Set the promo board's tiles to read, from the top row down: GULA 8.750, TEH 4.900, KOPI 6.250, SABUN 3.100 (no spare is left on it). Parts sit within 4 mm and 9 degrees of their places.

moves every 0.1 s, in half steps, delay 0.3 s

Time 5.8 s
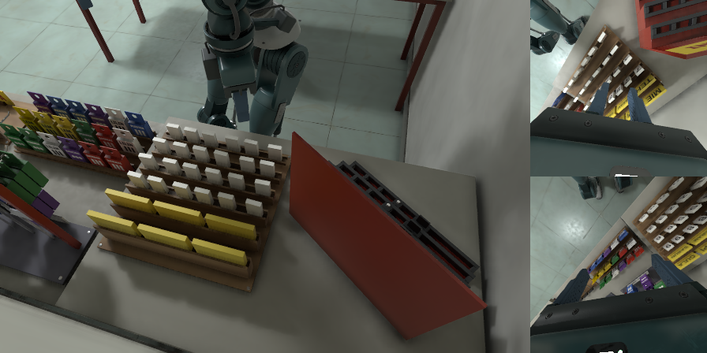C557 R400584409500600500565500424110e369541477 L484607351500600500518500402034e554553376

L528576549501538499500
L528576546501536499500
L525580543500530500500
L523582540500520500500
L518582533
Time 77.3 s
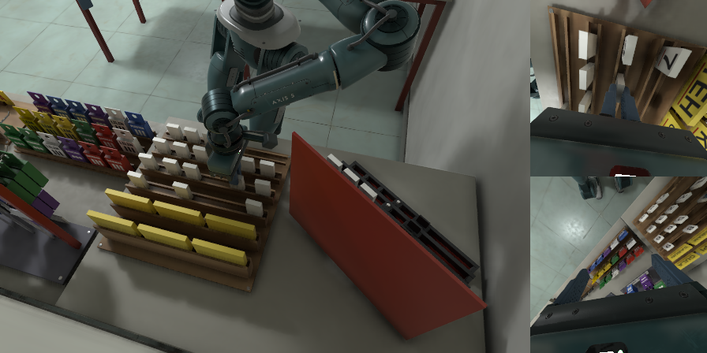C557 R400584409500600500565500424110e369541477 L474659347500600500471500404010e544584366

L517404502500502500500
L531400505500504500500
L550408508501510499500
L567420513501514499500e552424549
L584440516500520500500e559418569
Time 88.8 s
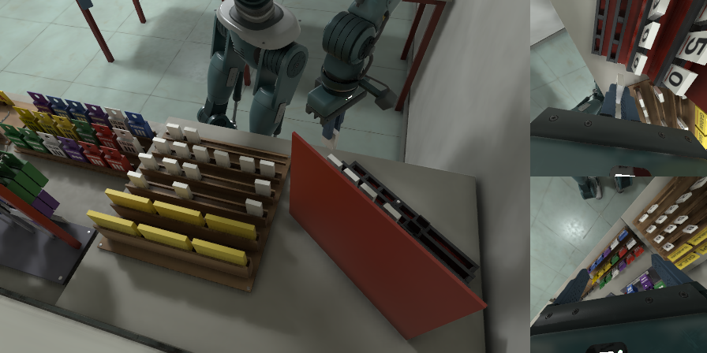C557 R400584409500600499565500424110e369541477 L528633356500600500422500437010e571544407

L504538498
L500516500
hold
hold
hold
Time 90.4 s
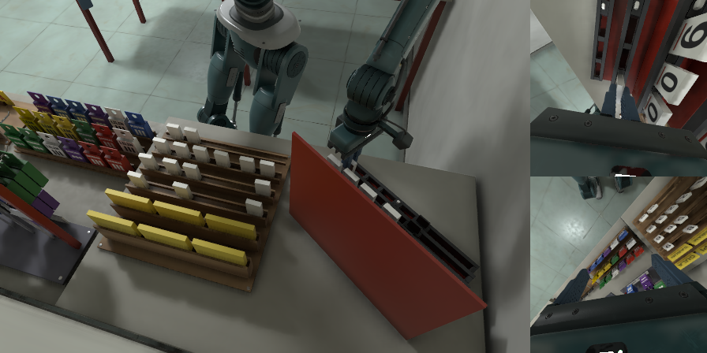C557 R400584409500600500565500424110e369541477 L538652352500600500421500439010e570549400

hold
hold
hold
hold
hold
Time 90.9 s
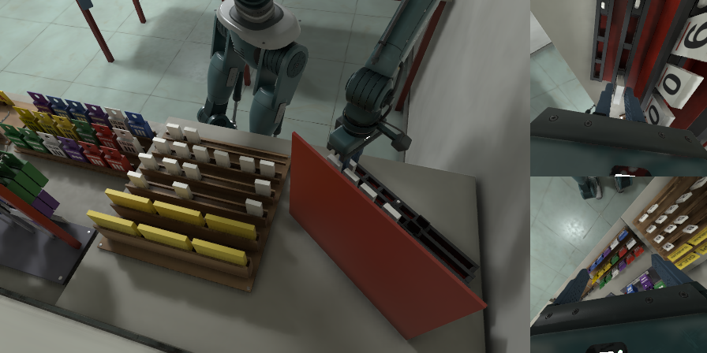C557 R400584409500600500565500424110e369541477 L538653352501600500421501439026e569549399

L500486500
L499470504
L492462523
L483464542
L468478555500498500500e507482531
L451494555501494501507
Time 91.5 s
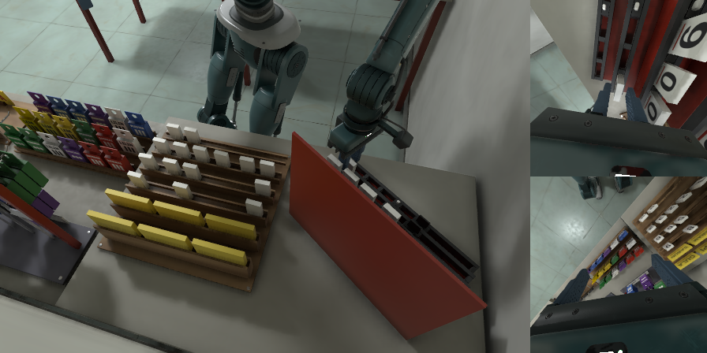C557 R400584409500600500565500424110e369541477 L538650352501600500421501439027e570548400

L423504538501488501500
L400508516500480500500
L387508501500472500500
L385508491500466500500
L386508487500464500500
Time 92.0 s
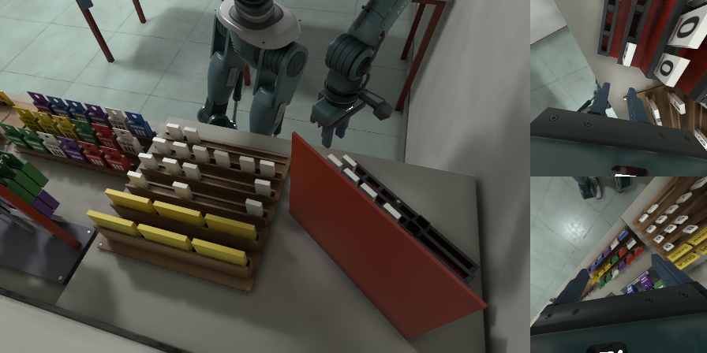C557 R400584409500600499565500424110e369540477 L527645364500600500424501435034e570545404

L388506485500462500500
L388506485499462501500
L388506482499462501500
L386508484500468500500
L386508484500474500500
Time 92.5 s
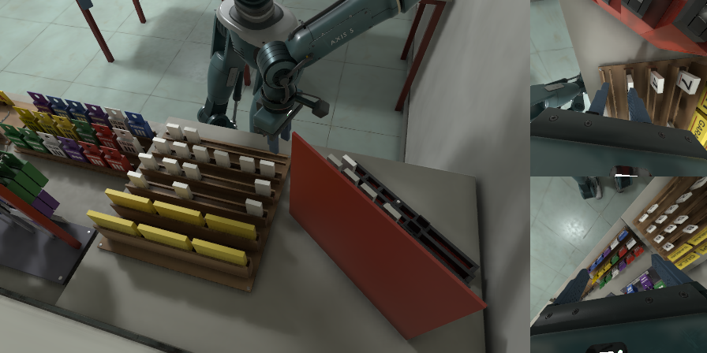C557 R400584409500600499565500424110e369540477 L497647362501600500446501416034e561560382

L385508485500482500500
L388510485499490501500e402562455
L398512486
L413512487
L442514492
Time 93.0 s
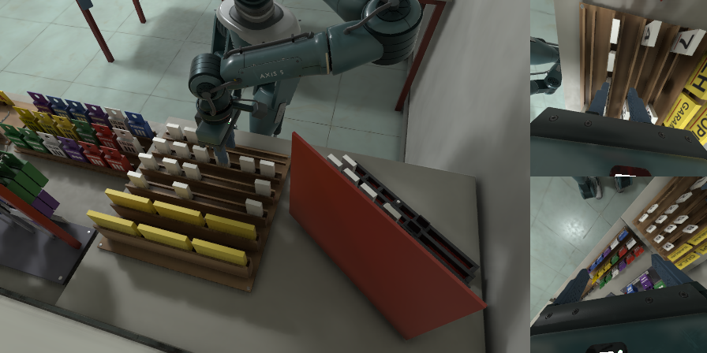C557 R400584409500600500565500424110e369540477 L467649358500600501470501405034e541582364

L469514495
hold
L497504500500500500500
L500500500
hold
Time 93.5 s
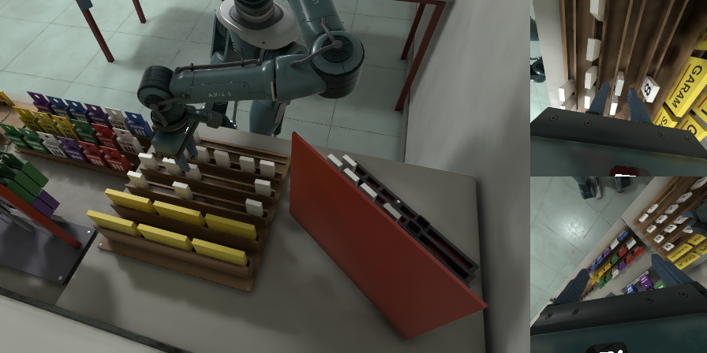C557 R400584409500600500565500424110e369540477 L448652355500600500472500404034e523591359

hold
L500508500
L500516500
L499524501
L499526501
L500524500
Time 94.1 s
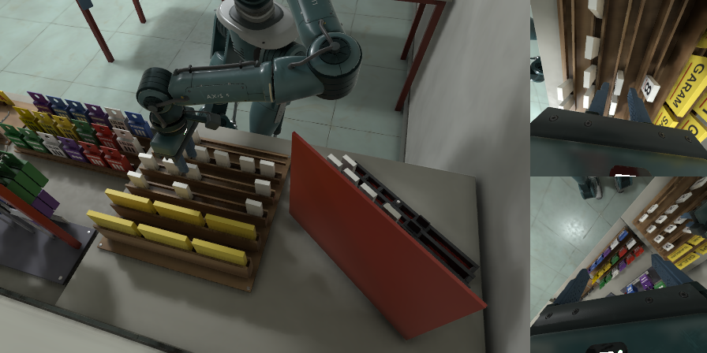C557 R400584409500600500565500424110e369540477 L447653355500600500472500404034e522591359

L500516500
hold
hold
L500500500500500500466
hold
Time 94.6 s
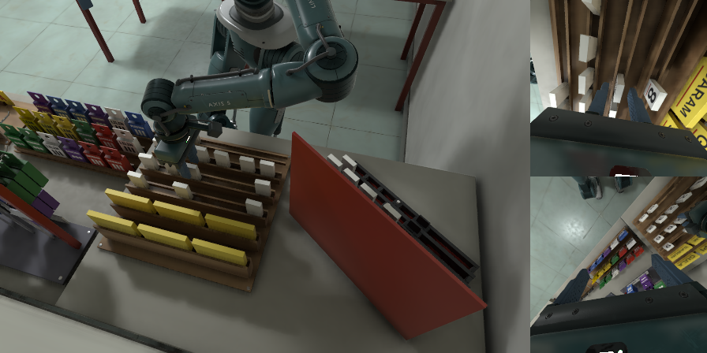C557 R400584409500600500565500424110e369540477 L447659355500600500472500404034e521594359

hold
hold
hold
hold
hold
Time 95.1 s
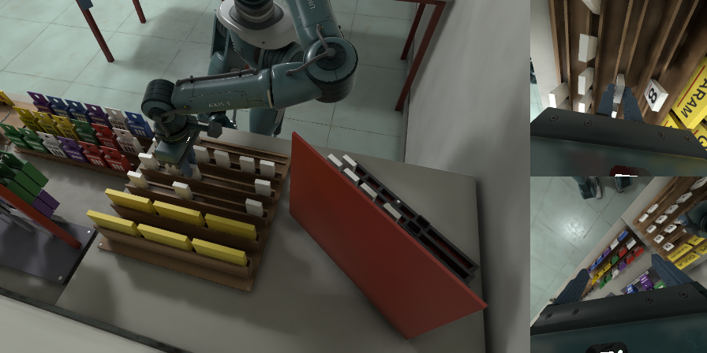C557 R400584409500600500565500424110e369540477 L447659355500600500471500404012e521594359

hold
L500486500
L506470500
L528458502
L557454507
L584454510500502500500
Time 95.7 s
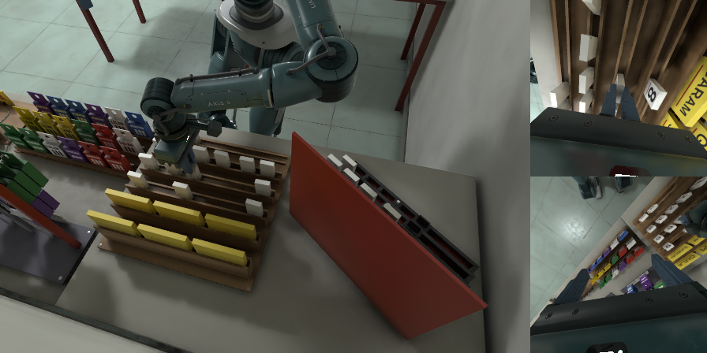C557 R400584409500600500565500424110e369540477 L447657355500600500472500404010e521593359

L599458511500504500500
L605462511501510499500
L607466512501514499500
L609470512501520499500
L609470512501524501500
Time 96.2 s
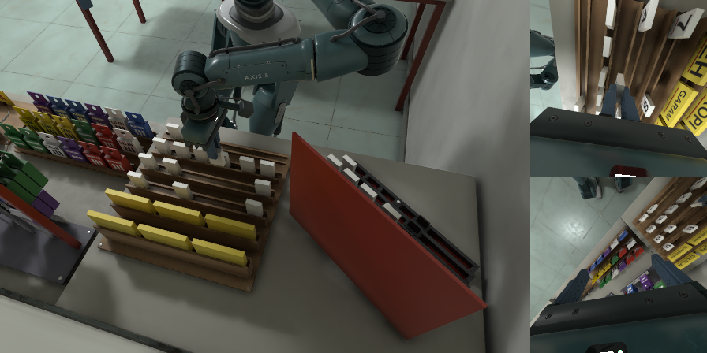C557 R400584409500600500565500424110e369540477 L466646357500600499469499405010e538583363

L609470512501528501500e576424588
L609470512500530500500
L609470509500530500500
L611468508501532499500
L610468502500530500500
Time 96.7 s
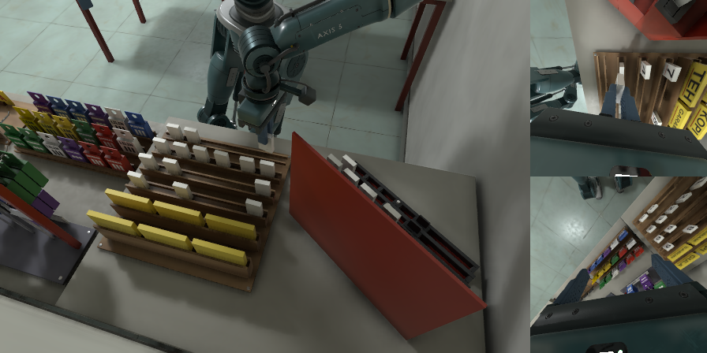C557 R400584409500600500565500424110e369540477 L495638360499600500450500413010e561562381

L609470495500530500500e527468597
L605468478500526500500e519486576
L598470463500522497500e511496546
L584482442500518497500
L570502431500514500500
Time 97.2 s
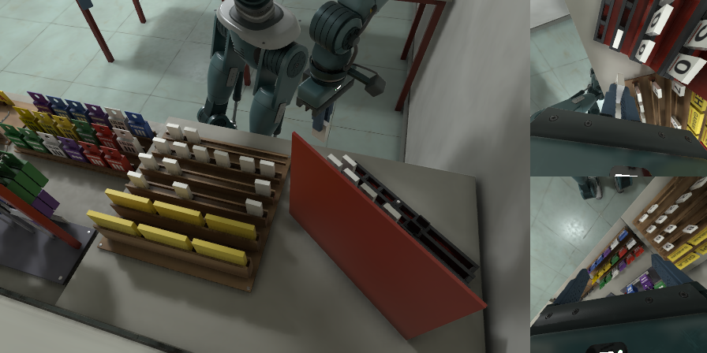C557 R400584409500600500565500424110e369541477 L524630361499600500429500430010e573547408

L553538435500508500500
L538572451
L522586471
L511580486
L504558496
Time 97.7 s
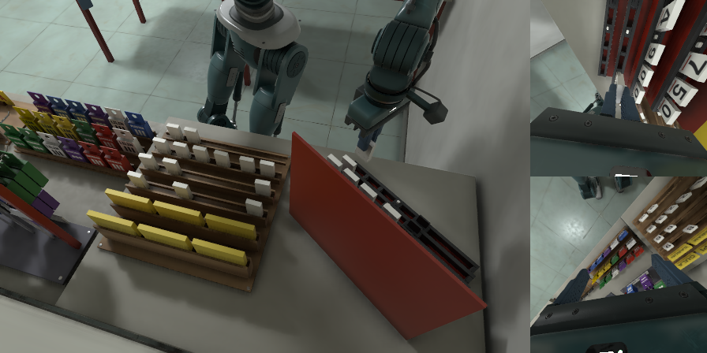C557 R400584409500600499565500424110e369540477 L543631346499600501421500439010e574549410

L500538500
L499518501
hold
hold
hold
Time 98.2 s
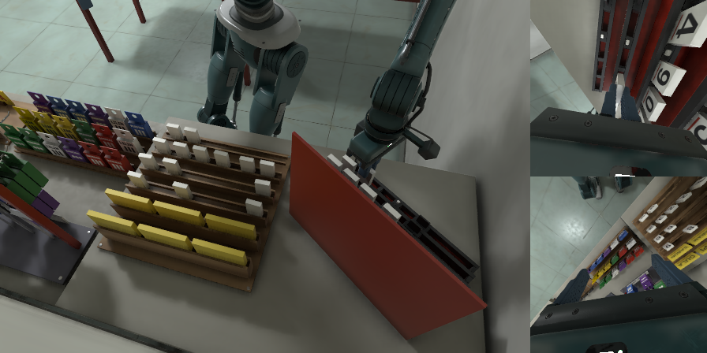C557 R400584409500600499565500424110e369540477 L545648343500600500421500439010e572554402

L500502500
L499506499
L497510497
L499512499
L500512500
L500512500
L500512500
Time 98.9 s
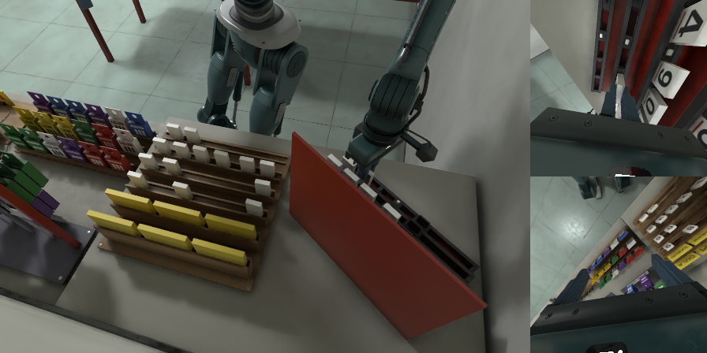C557 R400584409500600500565500424110e369540477 L544649343500600500421500439010e572555401

L499512501
L499510501
L500506500
L500504500500500500517
hold
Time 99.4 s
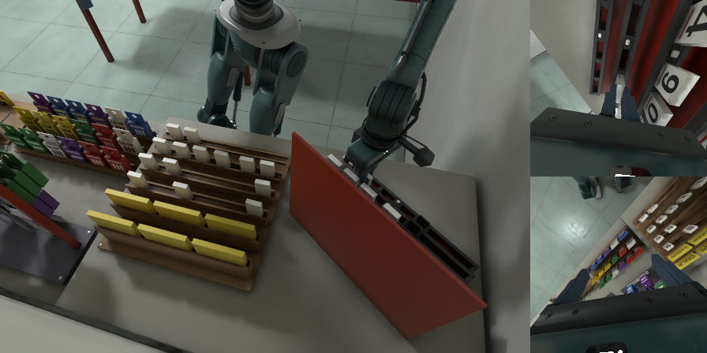C557 R400584409500600500565500424110e369540477 L544652343500600500421500439010e572555399

hold
L500502500
hold
hold
hold
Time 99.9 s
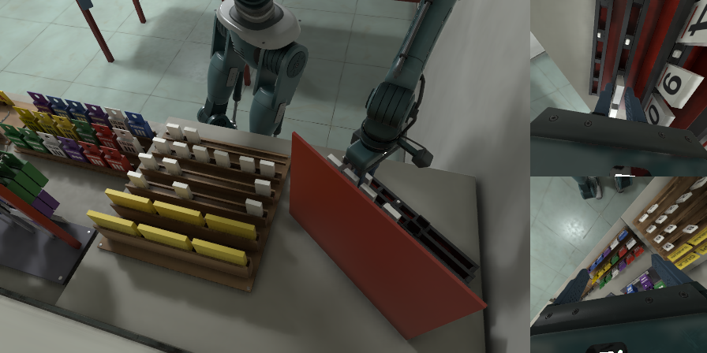C557 R400584409500600500565500424110e369540477 L544653343500600500421500439027e571556399

L500486500
L499472501
L492454509
L482444522e511486535
L466454545500496500500
L447474565500492500507
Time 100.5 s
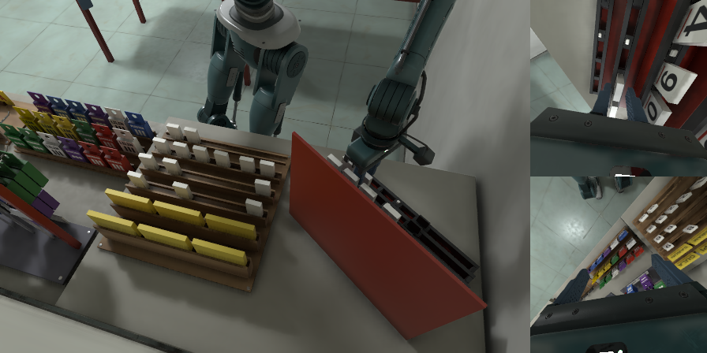C557 R400584409500600500565500424110e369540477 L544650343500600500421500439027e572555400

L429494570500484500500
L417508565500476500500
L408514548501470501500
L403514533501466501500e488528448
L400514522500464500500
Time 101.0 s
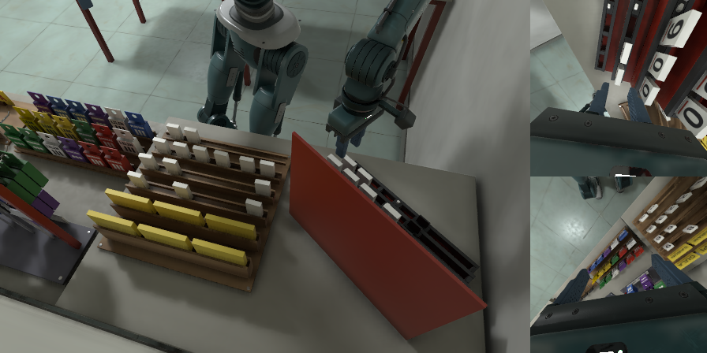C557 R400584409500600500565500424110e369540477 L534641355501600499425500434034e573550408

L400514513500462500500
L398514509500462500500
L395514506500464500500
L394514505500470500500
L394516505500476500500
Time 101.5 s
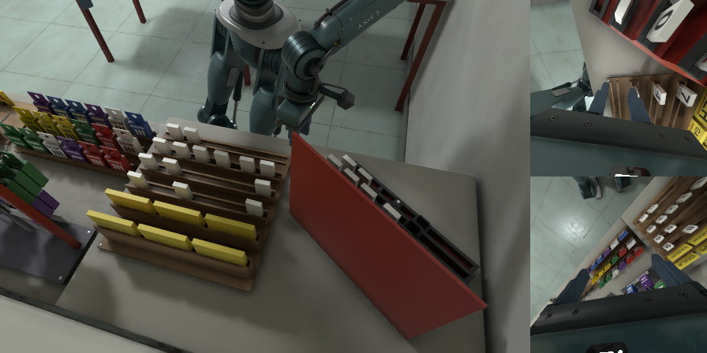C557 R400584409500600500565500424110e369540477 L508645364500600500448500415034e569556393

L394518505500484500500
L398520503500492500500
L410524503
L426526502
L456526503
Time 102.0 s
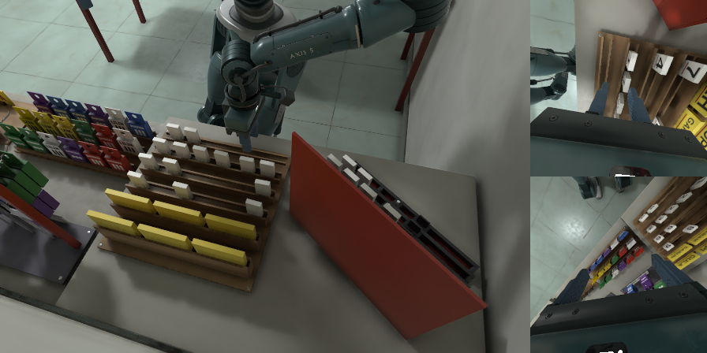C557 R400584409500600500565500424110e369540477 L480649366501600500470500405034e552573371

L480522501
L493512502
hold
hold
hold
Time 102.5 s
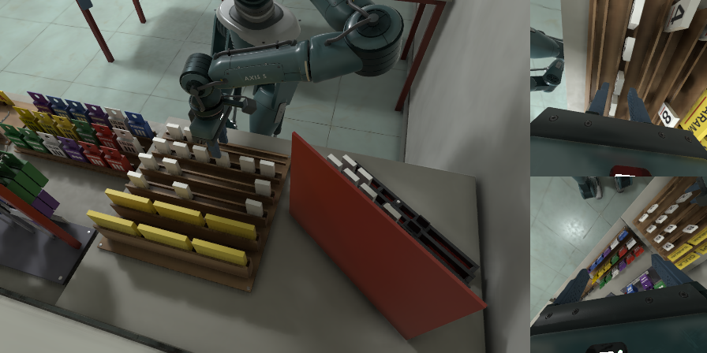C557 R400584409500600500565500424110e369540477 L464655366501600500471500404034e537583362

L501508499
L501516499
L500524500
L499528501
L500524500
L500514500
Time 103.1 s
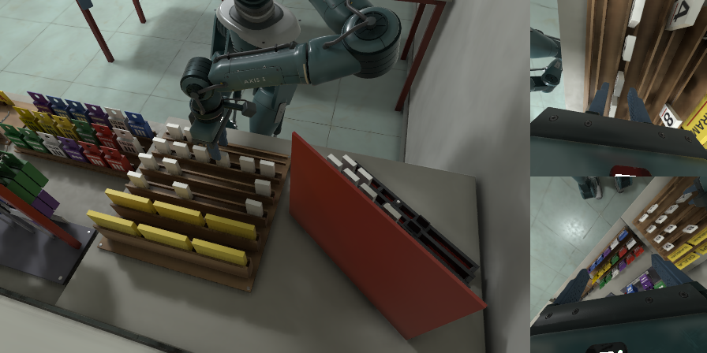C557 R400584409500600500565500424110e369540477 L464657366501600500471500404034e536584362

L500506500
hold
hold
L500500500500500500466
hold
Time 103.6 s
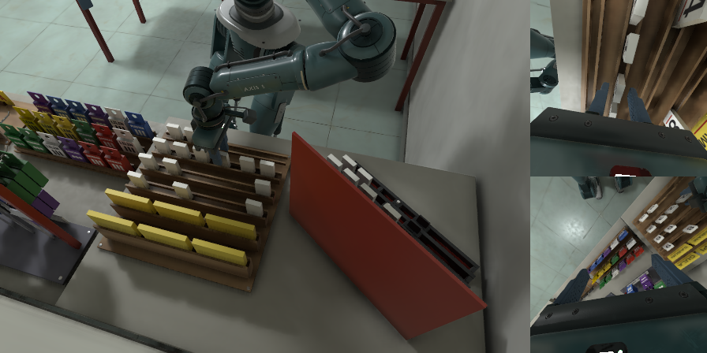C557 R400584409500600500565500424110e369540477 L464662366500600500471500404034e535586362

hold
hold
hold
hold
hold
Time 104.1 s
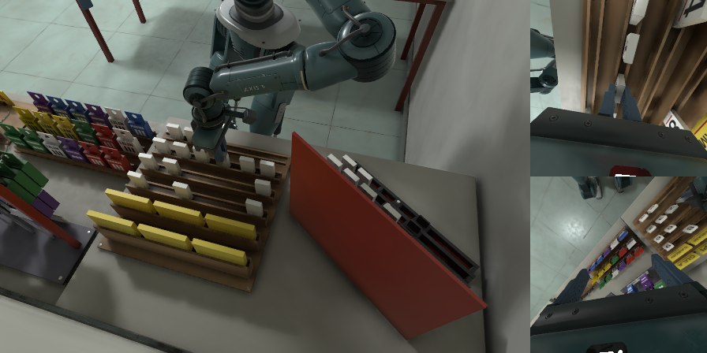C557 R400584409500600500565500424110e369540477 L464662366500600500471500404011e535586362

hold
L500486500
L501468499
L510442498
L523422499
L548416498
L571422498500504500500
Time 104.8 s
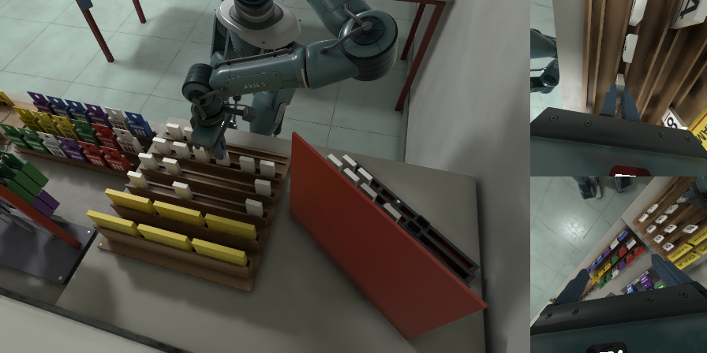C557 R400584409500600500565500424110e369540477 L464659366500600500471500404010e536585362

L588438497500510500500
L599450497500516500500e587442576
L605462497500520500500
L607470497501524501500
L609476495501526499500
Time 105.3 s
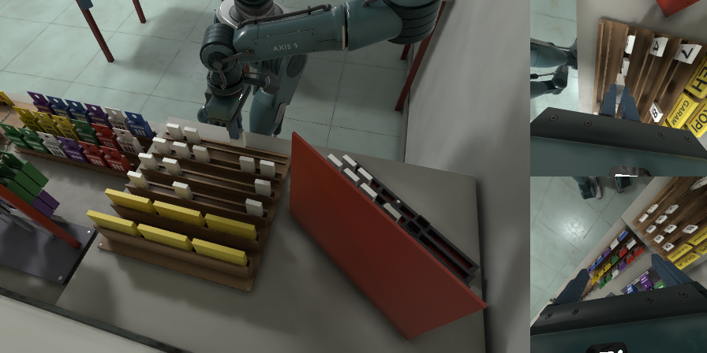C557 R400584409500600500565500424110e369540477 L478639366500600499468499405010e552572371

L609480492501528499500
L609482487500530500500e541468602
L610480480500532500500e533480594
L608480470500532500500
L602482459500530500500
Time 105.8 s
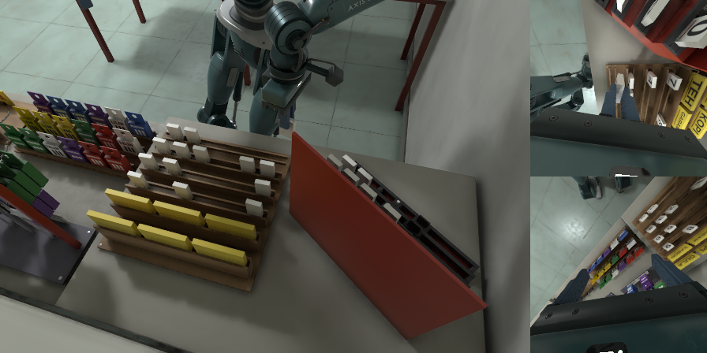C557 R400584409500600500565500424110e369541477 L507631364500600500448500415010e571557397

L592482443499526499500
L581484428499522499500
L574498418499518499500e495516468
L567518417499514499500e493526455
L554548430499508499500
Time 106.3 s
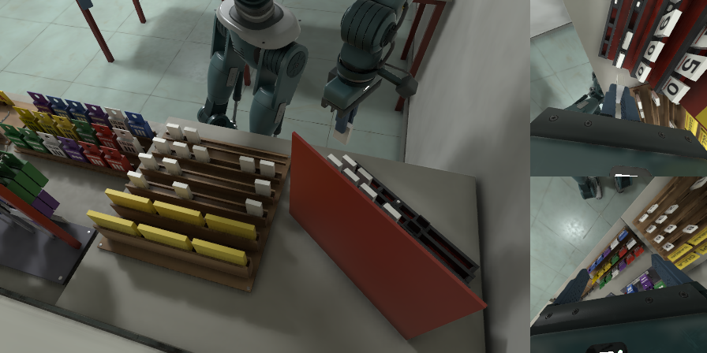C557 R400584409500600499565500424110e369540477 L534626355499600500428499431010e576553415

L544574445
L526584467
L511580483
L503560494
L501536499
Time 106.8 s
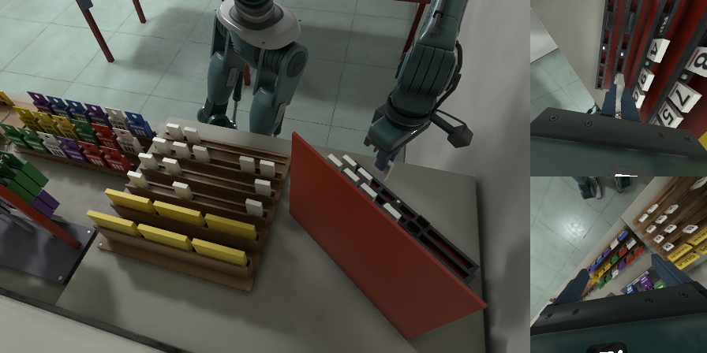C557 R400584409500600499565500424110e369540477 L550634336499600500421500439010e574559404

L500516500
L500506500
hold
hold
hold
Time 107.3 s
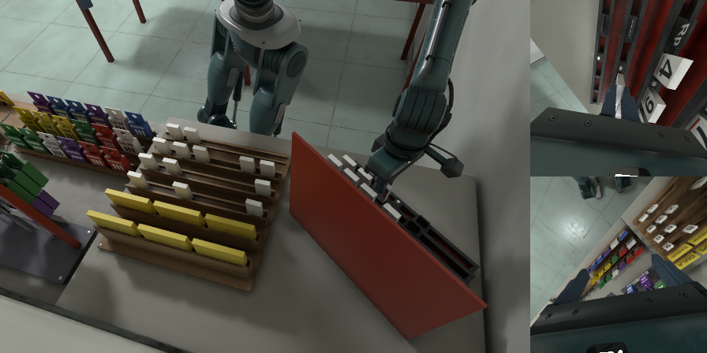C557 R400584409500600499565500424110e369540477 L552648334500600499421499439010e573561399

L499502501
L499504501
L499508501
L499510501
L500512500
L500512500
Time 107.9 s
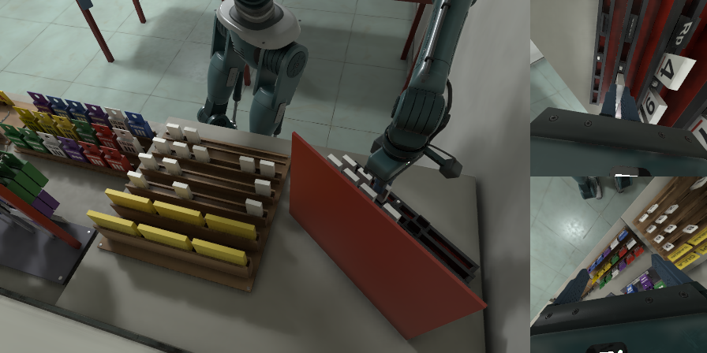C557 R400584409500600500565500424110e369540477 L552649334500600499421499439010e573561399

L500512500
L500510500
L500508500
hold
L500502500500500500517
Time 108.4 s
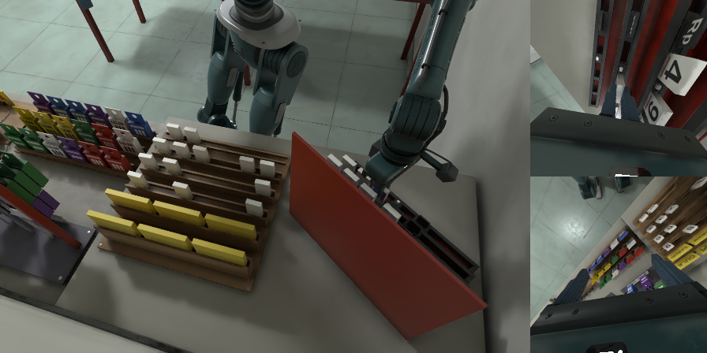C557 R400584409500600500565500424110e369540477 L552652334500600499421500439010e572562398

hold
hold
hold
hold
hold
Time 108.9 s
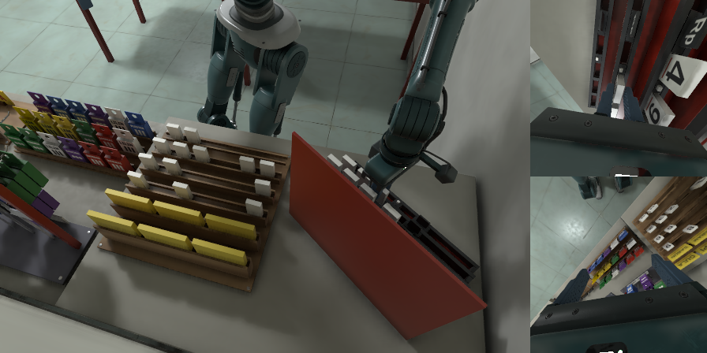C557 R400584409500600500565500424110e369540477 L552652334500600499421499439023e572562398

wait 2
L500486500
L497474503
L488466522
L476468543501500499507
L461476568e516482548
L450488585501498501500
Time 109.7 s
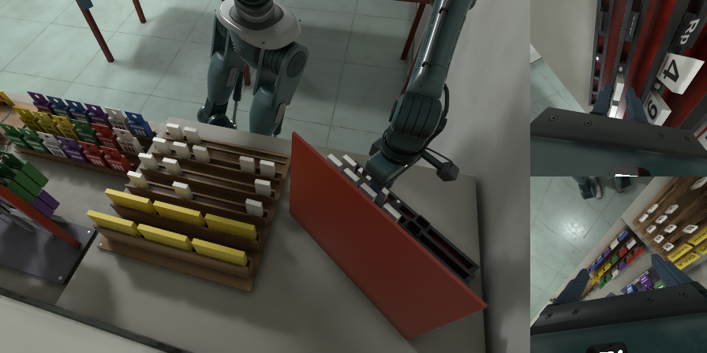C557 R400584409500600500565500424110e369540477 L551650334500600499421499439027e573561399

L442496594501494501500
L436500591501490501500
L422502572500484500500e502492510
L407504552500480500500e494508475
L395504530501478501500e487520444
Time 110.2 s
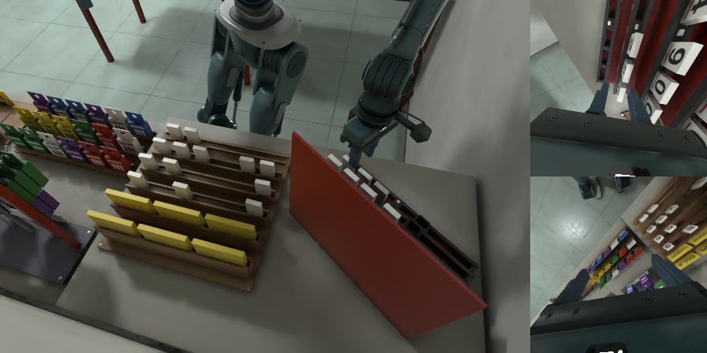C557 R400584409500600500565500424110e369540477 L541645352500600500422500437034e576556410

L392504516501474501500e478528424
L390504503501472501500e465538409
L390502498500472500500e456544404
L388502494500470500500
L391502491500470500500
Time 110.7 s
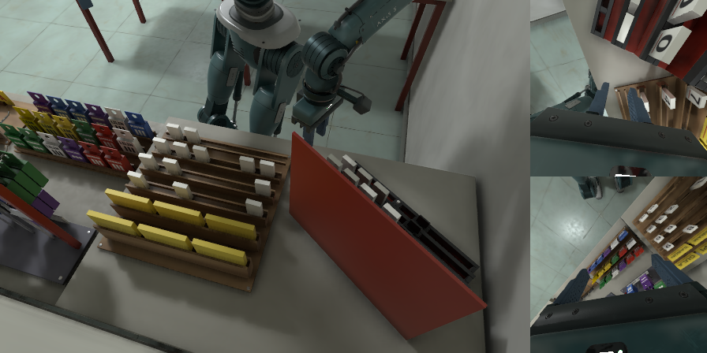C557 R400584409500600500565500424110e369540477 L516645365500600500435500424034e573558402

L392504489500472500500
L389504489500474500500
L388504491501478501500
L388504491501482501500
L391506491500486500500
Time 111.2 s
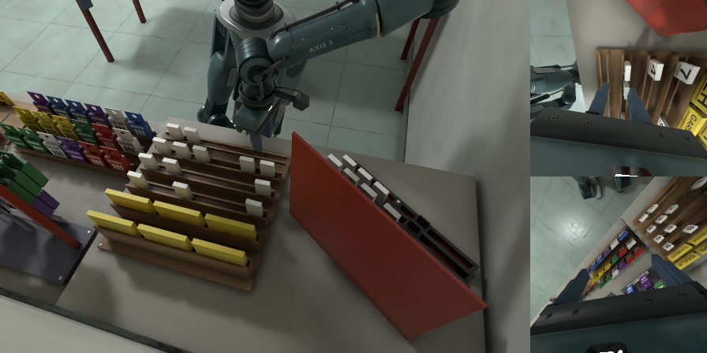C557 R400584409500600500565500424110e369540477 L487646363500600500456500410034e558570376

L391506491499490501500
L391508491e396528462
L392512489e394520469
L406516492500500500500e403522480
L423518494e422520490
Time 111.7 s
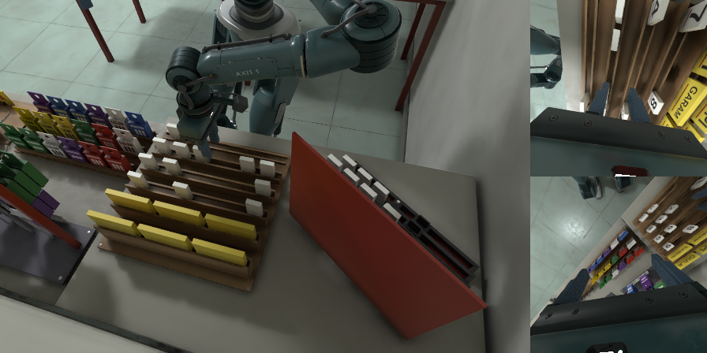C557 R400584409500600500565500424110e369540477 L458647361500600501471501404034e532581360

L452520496
L474518498
L492512500
L497504500
hold
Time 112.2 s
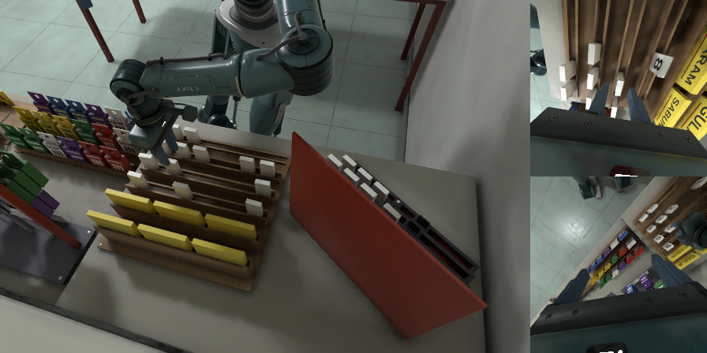C557 R400584409500600500565500424110e369540477 L435651359500600501471501404034e510586355

hold
L500508500
L500516500
L499524501
L499528501
L501524501
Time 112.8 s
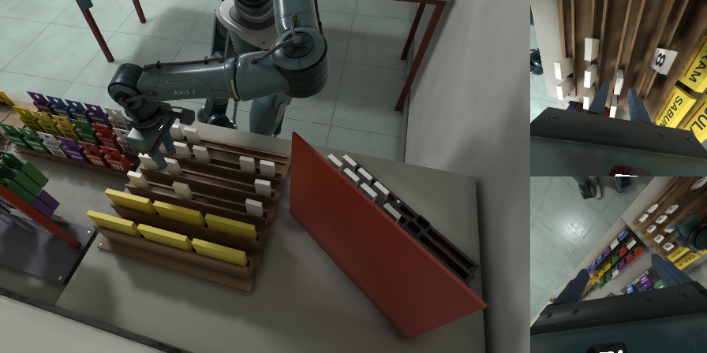C557 R400584409500600500565500424110e369540477 L434653359500600501471501404034e509587355

L501516501
hold
hold
L499500499500500500466
hold
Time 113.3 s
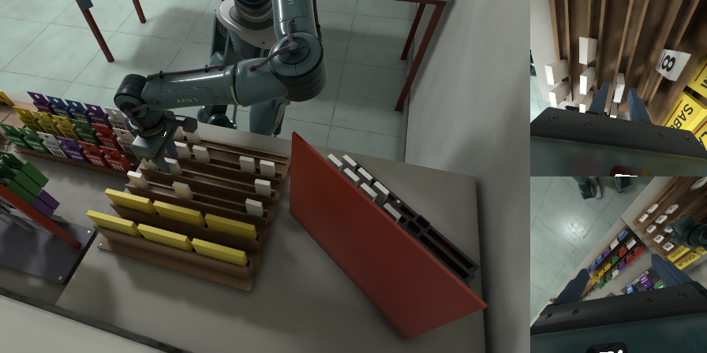C557 R400584409500600500565500424110e369540477 L434659359500600501471501404034e508589356

hold
hold
hold
hold
hold
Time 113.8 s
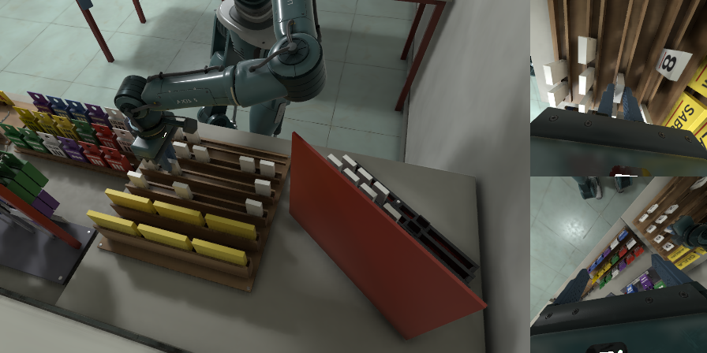C557 R400584409500600500565500424110e369540477 L434659359500600501471501404012e508589356

hold
L501486501
L504470501
L520452502
L542440501
L568444504
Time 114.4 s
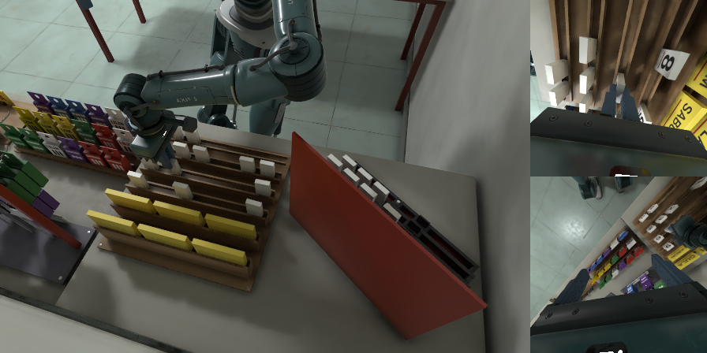C557 R400584409500600500565500424110e369540477 L434657359500600501471500404010e508589356

L589452504
L602464505501504499500
L605470505501508499500
L609476506501510499500
L609480506500514500500
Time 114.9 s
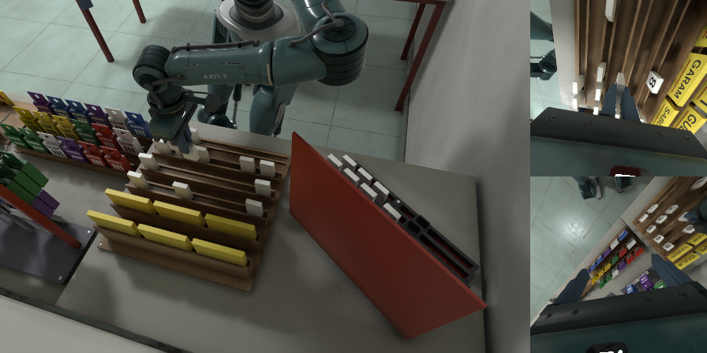C557 R400584409500600500565500424110e369540477 L450644360499600500471500404010e523582357

L606482507500518500500
L606484507500520500500
L608486505500520500500e586466584
L609488506501522499500e581470592
L608488505500524500500
